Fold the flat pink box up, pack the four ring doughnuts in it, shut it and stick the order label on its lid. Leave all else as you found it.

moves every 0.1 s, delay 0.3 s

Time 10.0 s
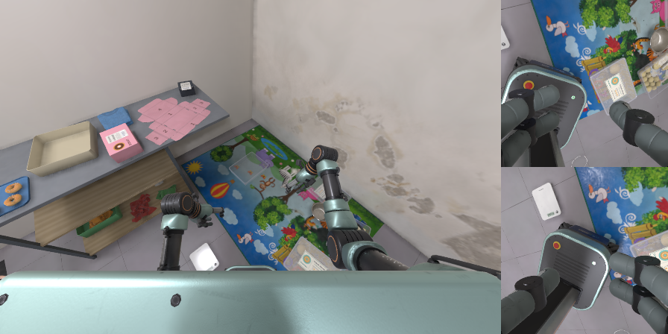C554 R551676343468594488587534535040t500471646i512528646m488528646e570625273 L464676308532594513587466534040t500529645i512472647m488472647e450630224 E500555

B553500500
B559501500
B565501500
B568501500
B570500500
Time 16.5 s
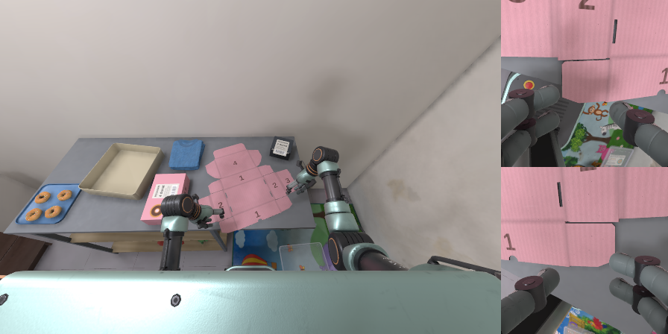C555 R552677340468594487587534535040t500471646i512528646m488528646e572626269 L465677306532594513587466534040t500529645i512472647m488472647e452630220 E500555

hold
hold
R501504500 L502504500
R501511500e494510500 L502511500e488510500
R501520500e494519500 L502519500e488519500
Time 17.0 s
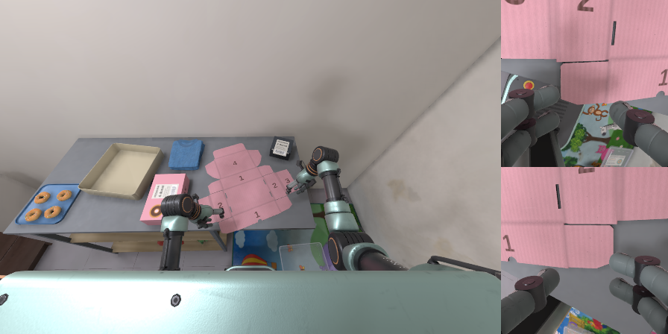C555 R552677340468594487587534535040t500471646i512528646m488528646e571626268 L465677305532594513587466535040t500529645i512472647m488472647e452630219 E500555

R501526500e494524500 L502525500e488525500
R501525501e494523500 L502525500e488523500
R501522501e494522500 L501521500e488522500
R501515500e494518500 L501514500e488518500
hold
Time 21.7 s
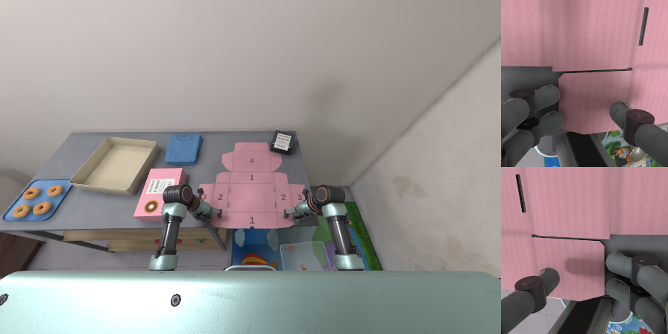C555 R549683311465594499594535501037t500471646i512526646m488525646e574632232 L461683310534594500594466501038t500529645i512472647m488475646e443632231 E500555

R538498544500500504500 L468500543499500513500
R537497542500500504500 L468500542500500513500
R534497539500500503500 L470499539500500512500
R522498525 L481500524500500508500
R509501510 L493500509
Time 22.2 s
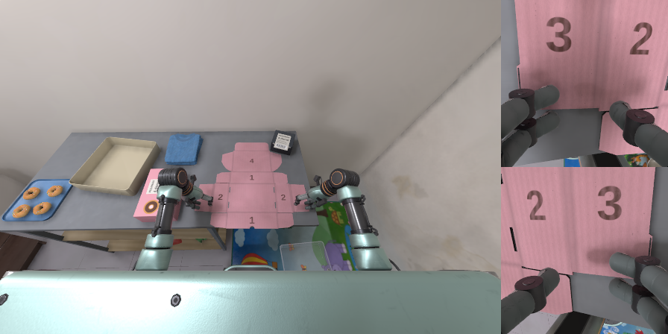C555 R562678326462592499592538501040t500471646i512528646m488528647e587628247 L447680325520598500598480501040t500529645i512472647m488472646e437631246 E500555

R502501500501500500500
hold
hold
hold
hold
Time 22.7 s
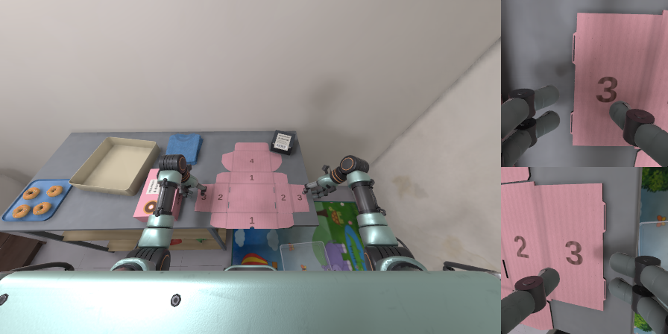C555 R571677337459591499591541501040t500471646i512528646m488528647e592624259 L438679335509600499600491501040t500529645i512472647m488472646e436629257 E500555

R501503500 L502502500
R502505501 L503503501
hold
hold
L502501500
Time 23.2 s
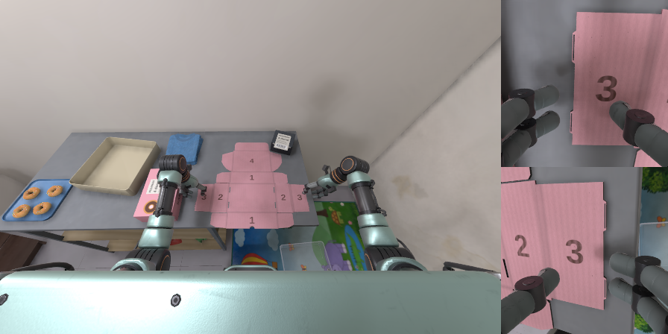C555 R572677337459591500591541501040t500471646i512528646m488528647e592624258 L438679336509600500600491501040t500529645i512472647m488472646e436629257 E500555

hold
hold
R498506499 L501505499
R494512497 L502512499501501500500
R493516497 L504516499
R494515499 L505516499
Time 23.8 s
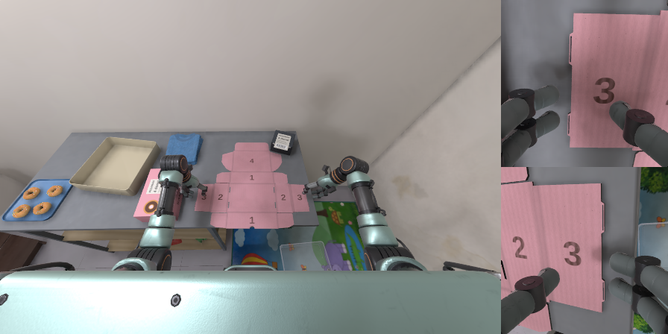C555 R572678337459591500591541501040t500471646i512528646m488528647e592624259 L439680336509600500600491501040t500529645i512472647m488472646e437629257 E500555

R495512500 L507512500
R495507501 L507507500
R494504501 L508503500
R493502500 L509503499i500501500
R494502500m500501500
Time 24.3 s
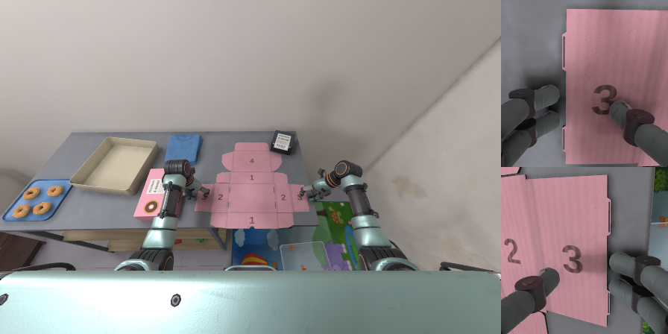C555 R568684337459591500591541501040t500471646i512528646m488528647e588625258 L440686336509600500600491500040t500529645i512472647m488472646e439629256 E500555

R496502501 L502502500
R495502501 L499502500i500503500
R495503501 L498502501
R496501501499501505500m500498500 L498500501500500495500m500502500
R499498501499501511500i500497501m500497500 L499497500500500490500
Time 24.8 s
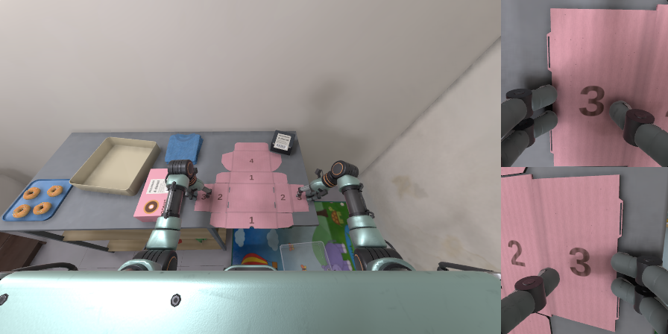C555 R566684337460592500592540501042t500471646i512529646m488530647e586626259 L442686336508600501600492500042t500529645i512470647m488471646e441630257 E500555

R500495501500500515500 L500493500499500486500i500503499m500502500
R502492500500500515500i500496500m500496500 L501490500499500485500m500502500
R500489500500500513500i500495499m500495499 L503487500500500488500m500504500
R497487500500500509500i500494499m500494499 L505485500500500491500i500506499
R493485500i500493499m500493499 L509484500500500496500i500507499m500507499
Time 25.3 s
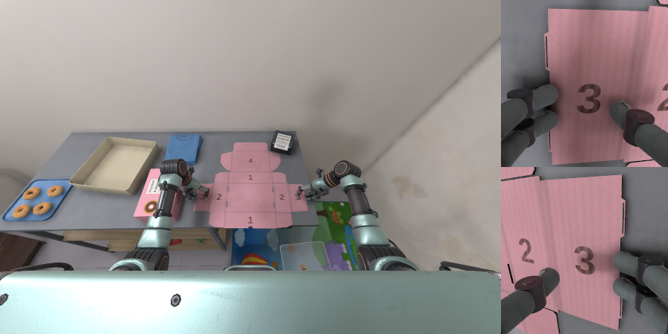C555 R565682337449586499586551500043t500471646i512531647m488531647e589625259 L441685336520598500598480500042t500529645i512470647m488470647e434629257 E500555

R489485500500500500500i500492499m500492499 L513484500500500501500i500509498
R484486500500500496500i500491499 L518485500500500504500i500510498m500510498
R480487500500499494500i500491498m500491498 L521487500500500507500i500511498
R476490500500499492500i500490498m500490498 L525490501500501509500i500512498m500512498
R474493500500500489500i500490498 L528494501500501511500i500513498m500513498
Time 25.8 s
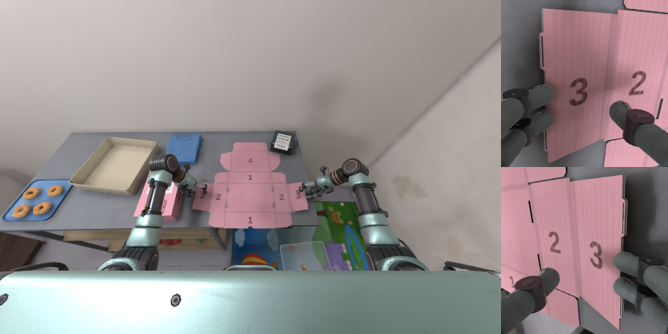C555 R564675337441581500581559500044t500471646i512532647m488531647e593624259 L442677336529596500596471501045t500529645i512467647m488467648e430628257 E500555

R471497500500500488500i500492499m500493499 L531497501500500512500i500514497m500514497
R471501500499500488500i500496500m500497500 L530501501500500511500i500514497
R478502500499500491500i500500501m500501501 L524504500500500507500i500512498m500512498
Ri500503502m500504502 Lm500507500
Ri500505503m500506503 Li500501501m500501501
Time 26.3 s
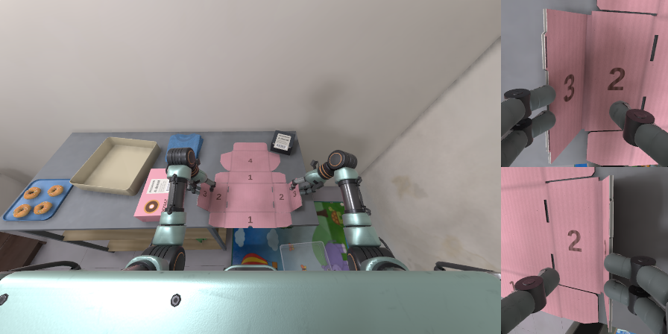C555 R554668338458591500591542501034t500471646i512522645m488522644e580627260 L451670337510600501600490501042t500529645i512471646m488470646e449629260 E500555

R500504500i500506503m500507503 Li500497502m500497502
Ri500507503m500508503 Li500494503m500494503
Ri500507502m500509502 Li500491503m500492504
Ri500508502m500509502 Li500490503m500490504
Ri500508502m500509502 Li500489503m500490504
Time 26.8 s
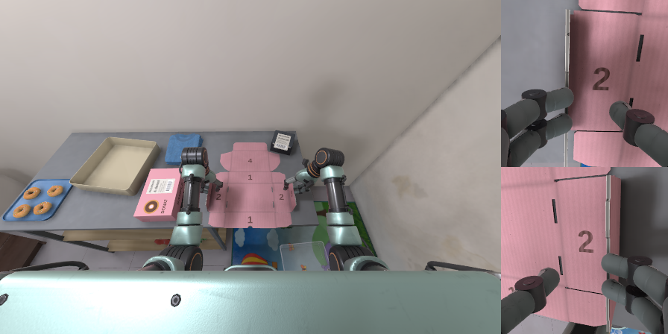C555 R548667338466594500594534501034t500471646i512522646m488522646e571629260 L457669337503600501600497501029t500529645i512483644m488483643e458628259 E500555

Ri500508501m500509501 Li500490503m500490503
Rm500509501 Li500492502m500492503
Ri500507501 Li500494501m500495502
hold
L504508500499501499500i500501500m500502500
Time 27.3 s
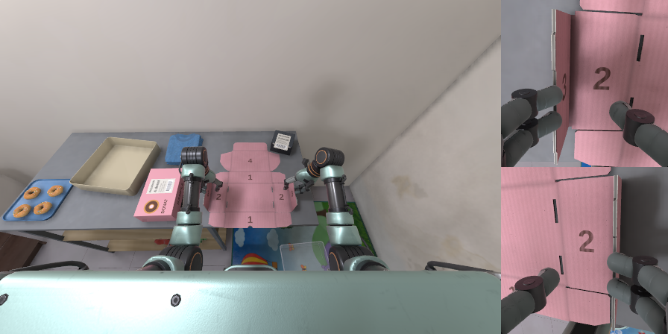C555 R548667338466594500594534501039t500471646i512527647m488526647e571629261 L456669337503600501600497501039t500529645i512473647m488473647e458628260 E500555

Li500504500m500505500
R501507500i500502502 L503506500i500506500m500507500
R502501500m500503502 L501500500i500507499m500508499
R504493499 L499493499500500498500i500508499m500509499
R503486491i500500501m500501501 L498484490502499495500i500507499m500508499
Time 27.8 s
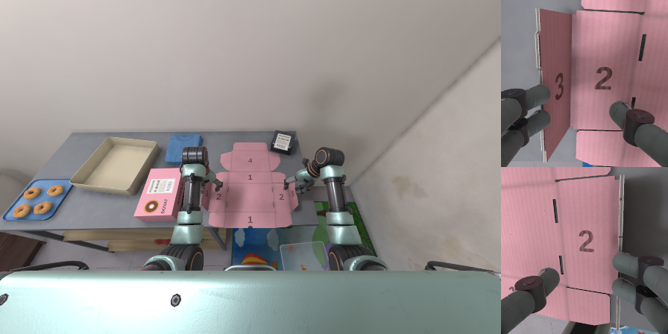C555 R548667338466594500594534501042t500471646i512530646m488530646e571629261 L456669337502600500600498500047t500529645i512465648m488464648e459628260 E500555

R502481479i500497499m500496499 L497479477503498491500i500502499m500502499
R502486461500500500500i500496499m500495499 L498485460503499491500
R501496449m500496499 L499496449503501494500i500499500m500498500
R502510447i500498499 L502510448502502496500
R502520456 L503520457
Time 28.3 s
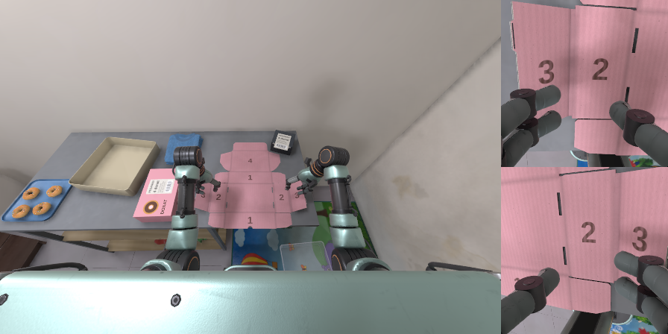C555 R549661333466594499594534501044t500471646i512532648m488532648e573629256 L455663332509600503600491501038t500529645i512473647m488474647e455629254 E500555

R501532474 L501530476498501492500
R499540493 L498535494496501484500
R497539502 L494534503494500481500
R498524503 L495521503496499488500
hold
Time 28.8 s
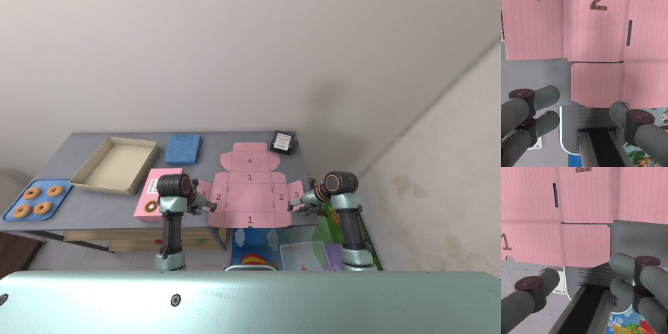C555 R549666312466594500594534501040t500471646i512528647m488529647e575631236 L455668311519598505598481499040t500529645i512472647m488472647e449632232 E500555

hold
L503501501500500500500
L501501501
hold
hold
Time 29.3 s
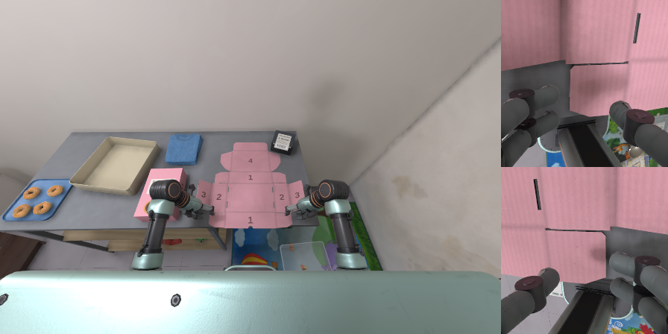C555 R548676312466594499594534501040t500471646i512528647m488529647e574632233 L454676311535594500594465500040t500529645i512472647m488472647e434631232 E500555

hold
R502502501
hold
hold
R501501501
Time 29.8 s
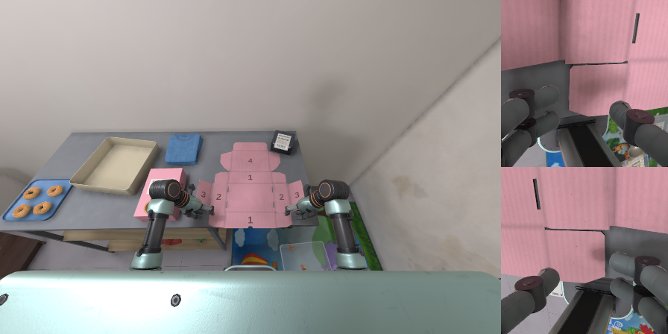C555 R548676312466594499594534501040t500471646i512528647m488529647e574632233 L454676311536593500593464500040t500529645i512472647m488472647e433631232 E500555

hold
L502502501
R501509500 L505509501
R500519500 L508518500500500501500
R497523500 L510522500500500502500
R494520501 L511520501
R493513501 L510513501
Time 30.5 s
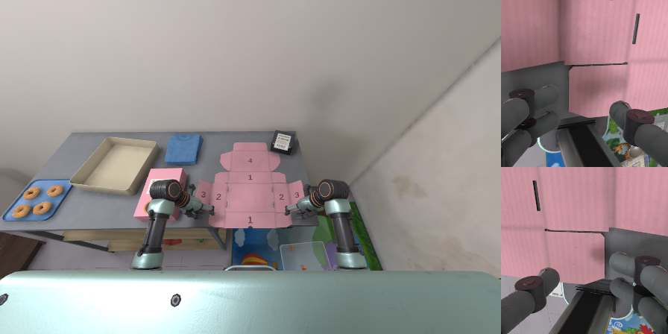C555 R548677312466594500594534501040t500471646i512528647m488529647e573632234 L455677311536593500593464500040t500529645i512472647m488472647e434632232 E500555

R494507500 L508507500
R494503500 L508504500
R494503500 L509503499i500499500
R496501501 L508501500
R498498501m500499500 L506498500
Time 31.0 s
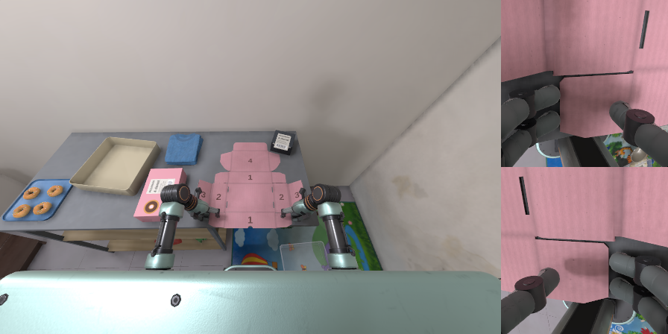C555 R545684312466594499594534501040t500471646i512528647m488528647e569632233 L459685311534594501594466500039t500529645i512473646m488473646e441632232 E500555

R498495501i500498500 L504496500
R499493500 L504494500i500502500
R499491500i500497500m500497499 L504491500500500498500i500503500m500503500
R498489500500500502500i500496500m500496499 L505488500i500504500
R495487500500500503500m500495499 L507485500500500497500i500505499m500505499
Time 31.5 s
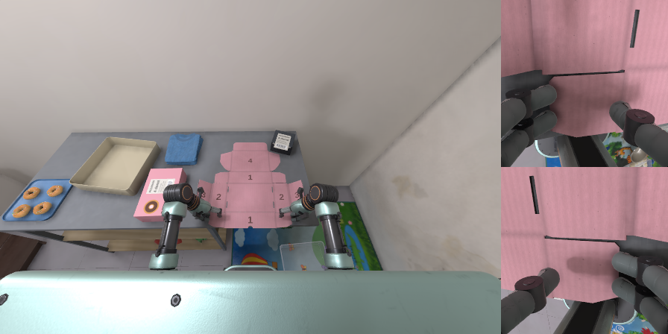C555 R543683312466594499594534501042t500471646i512530647m488530647e566632233 L461683311533594500594467500043t500529645i512469647m488470647e444632232 E500555

R493485501500500504500i500494499 L510483500500500497500i500506499m500506499
R490483501500500505500m500494499 L513483500500500495500i500507499
R487483501500500507500i500493499m500493499 L516483500500500493500i500508499m500508498
R484486500501500509500i500492499m500492499 L519485500501500492500
R482489500502500510500i500492499m500492499 L522488500502501491500i500509498m500509498
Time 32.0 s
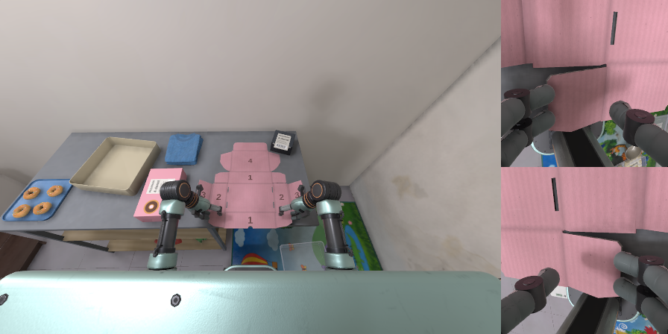C555 R542676312464593500593536501044t500471646i512531647m488531647e566632233 L462677311536593501593464500044t500529645i512468647m488468647e444632232 E500555

R481493500504500510500i500492499m500492499 L524492500504501490500i500508499m500508499
R480497499506499511500 L524497499505500489500i500506500m500506500
R479499499507499511500i500499500m500500501 L524500499507500489500i500501501m500501501
R480502499507499511500i500502501m500503502 L524502498507501489500i500497501m500497502
R482507499507499510500i500504501m500506502 L522507498507501490500i500495501m500493503
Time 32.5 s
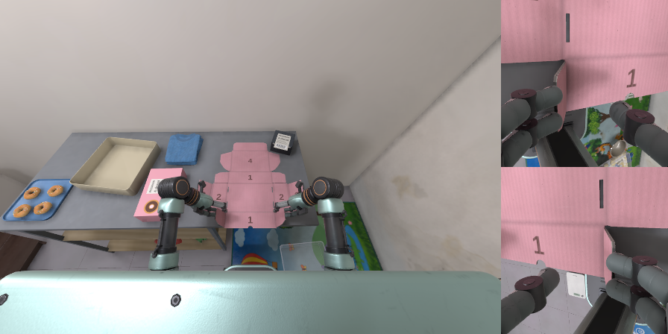C555 R534668312454589503589546502036t500471646i512524646m488523645e564632233 L470668311546589504589454498035t500529645i512477645m488477644e446632232 E500555

R485513499506499509500i500505501m500508503 L519512498506501491500i500494501m500491503
R486517499505499508500i500506501m500511503 L516517499505501493500i500495501m500488504
R487519499504499506500m500514504 L516518499505501494500i500496501m500488503
R488519499504499505500m500508501 L515518499504501495500m500492501
R489520499504499505500m500505500 L514519499504501495500m500495501
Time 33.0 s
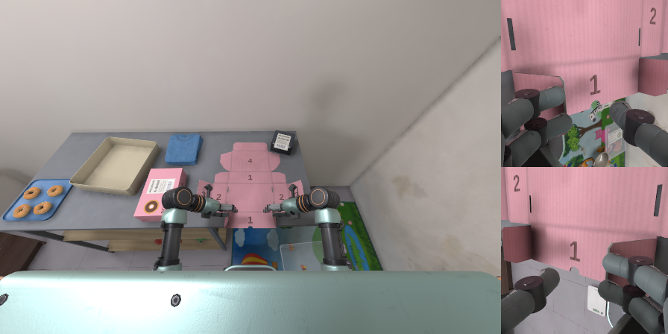C555 R523668311439578512579560510033t500471646i512524646m488518644e561632226 L481668310561578513579440491034t500529645i512476646m488480645e450631225 E500555

R491520500503499505500 L512520500503501495500
R492519500502499505500 L510519500501501495500m500498500
R495514501501500504500m500501500 L507513501m500500499
R499506501500500502500m500499500
R507496499504501498500 L497497499505500502500m500498501
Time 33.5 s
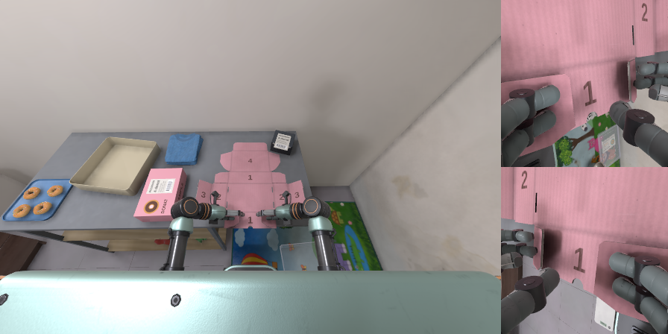C555 R516677310432571515573567516042t500471646i512528647m488531647e558631223 L488677310568571517573433485042t500529645i512472647m488468648e452631221 E500555

R515486496511501495500 L489486496511499505500
R520482494516502494500 L483482494516498506500
R520486494518503494500 L483486493518497506500
R519495496517504493500m500499500 L484494496517496507500
R519502500515505491500t500502500i500498500 L484501500516495509500t500499500i500502500m500502500
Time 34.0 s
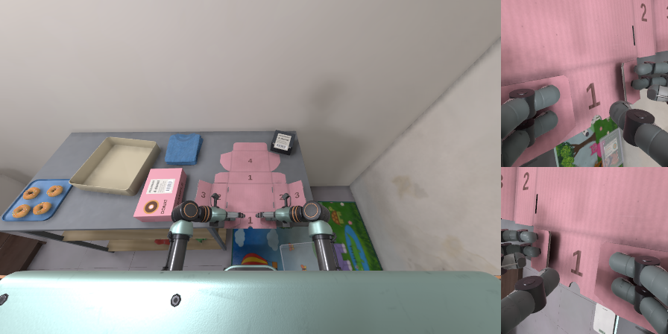C555 R517677309432570521573565520041t500471646i512528647m488530647e559630218 L487677309568570522573435480041t500529645i512472647m488470647e451630217 E500555

R520508503514506490500t500505500i500495500m500494500 L483507503514493511500t500495500i500505500m500506499
R521511504512508489500t500505500 L482511505512492511500m500507499
R516510503508506491500t500505500i500495500m500494500 L487509504508494509500t500495500i500505500m500506499
R508506502504503495500t500502500i500499500m500498500 L494505502504497505500t500499500i500501500m500502500
Rt500510497i500493498m500492498 Lt500491497i500508498m500507498
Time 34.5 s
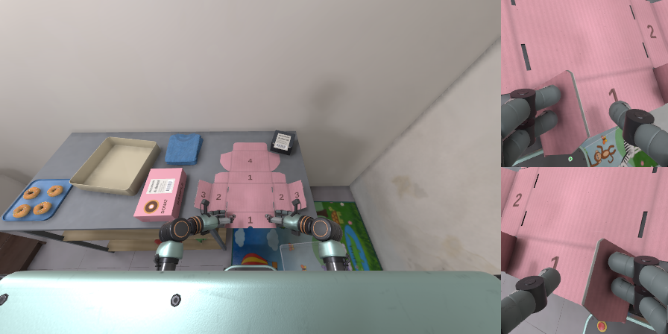C555 R527674309444569546583546531038t500473646i512526647m488529647e562625204 L477674308555569547584454470038t500528645i512474647m488471647e449625203 E500555

Rt500502500i500499500m500498500 Lt500497500i500503500m500504500
Rt500510497i500493498m500492498 Lt500496500i500505500m500504500
Rt500502501i500497501m500497500 Lt500499502i500503501m500503501
Rt500503501m500496500 Lt500497501i500504500m500504500
Rt500501502i500498501m500497501 Lt500496500i500505500m500504500
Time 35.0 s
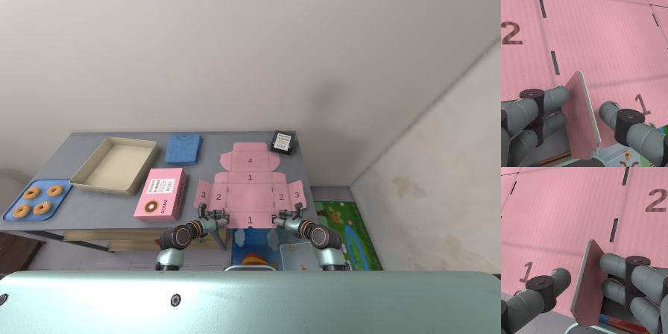C555 R531676310453570554588537530022t500482644i512520646m488520646e560623201 L473676309546570555589463472022t500519644i512481646m488480646e450623199 E500555

Rt500503501i500496501m500497501 Lt500495500i500505500m500505500
Rt500505500i500495500m500496500 Lt500495500i500505500m500504500
Rt500505500i500495500m500495500 Lt500495500i500505500m500504500
Rt500505500i500494500m500495500 Lt500495500i500506500m500505500
Rt500505500i500494500m500495500 Lt500495500i500506500
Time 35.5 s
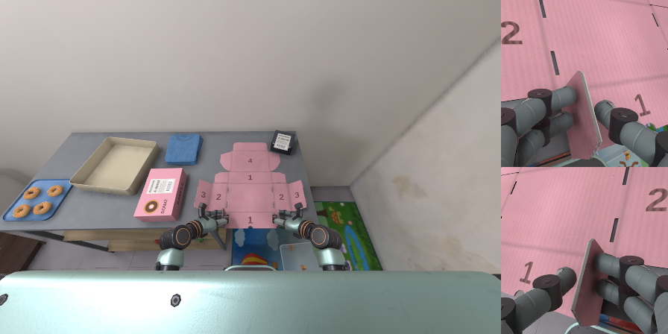C555 R531676310453570554588537530014t500485646i512516647m488516647e560623201 L473676309546570555589463472014t500516645i512486647m488484646e450623199 E500555

Rt500501500i500499500m500495500 Lt500501500i500501499m500505500
Rt500511495i500491496m500492497 Lt500501500i500500499m500502500
Rt500522487i500482491m500483491 Lt500488494i500511495m500508496
Rt500530479i500475486m500476486 Lt500475487i500520491m500516492
Rt500528481 Lt500468480i500526486m500523487
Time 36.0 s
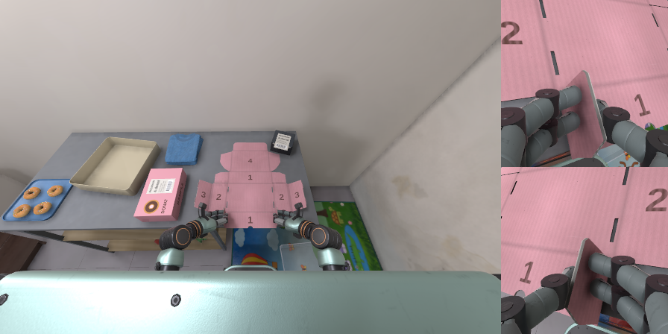C555 R531676310453570554588537530004t500490646i512511648m488511647e560623201 L473676309546570555589463472005t500511646i512490648m488489647e450623200 E500555

R501501501500500501500t500528482i500475487 Li500527486
Rm500477488 Lt500472482m500523488
R500502501
L503502501
hold
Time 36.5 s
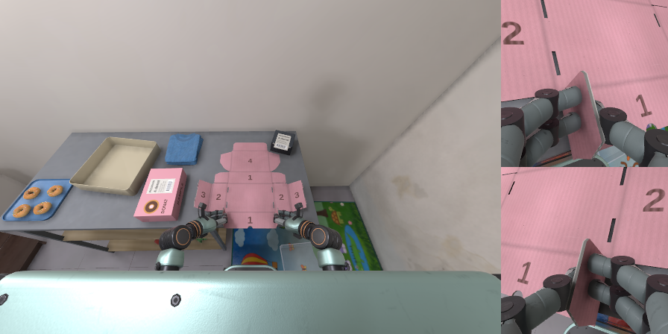C555 R532676310454570554589536529000t500493644i512510646m488509646e560623201 L472676309546570555589464472000t500507644i512490647m488491646e451623199 E500555

R500502502499499501500 L503502502498501499500
R500503504496499501500 L503503504496501499500
R500502507492499501500 L503502506492502499500
R499500509487499502500 L503501508488502499500
R500500509486499501500 L503501509486501499500
